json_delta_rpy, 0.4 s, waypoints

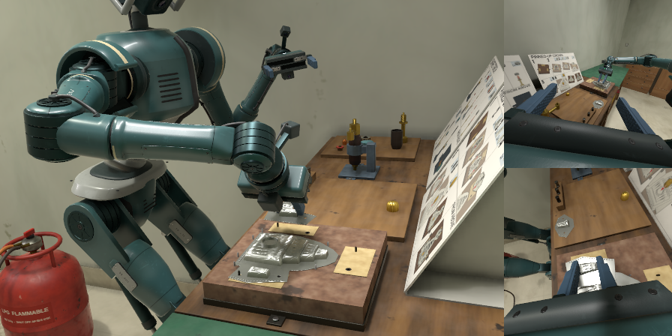R 483 -278 97, 0 68 -73, 100 -1 -1, 31. L 338 229 278, 49 -87 -7, -87 -48 -12, 110. Base. Camera 757 -1074 448, -38 87 -31, 93 37 -7

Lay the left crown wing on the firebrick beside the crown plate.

{"right": {"position": {"x": -2.0, "y": -18.3, "z": -14.3}, "rotation": {"roll": 0.0, "pitch": -0.1, "yaw": 0.8}, "grip": 0.00}, "left": {"position": {"x": 0.1, "y": 0.0, "z": -0.1}}}
